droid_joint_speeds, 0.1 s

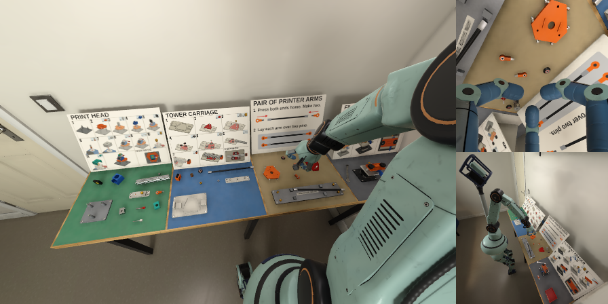R joints 24 11 128 20 16 -49, 414 -170 152, 35 -9 -93, 93 15 33, 25, tips 0 -20 133, 18 10 133, -18 11 133. Torso joints 300. Base. Head -8 50. Camera 47 200 696, 64 -9 -77, -14 -99 0

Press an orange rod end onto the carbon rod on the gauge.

[0.59, 0.14, -0.21, 0.03, 0.16, -0.73, 0.82, 0.000, 0.000, 0.000, 0.000, 0.000, 0.000, 0.000, 0.000, 0.000, 0.000, 0.000, 0.000, 0.00, 0.00, 0.00]
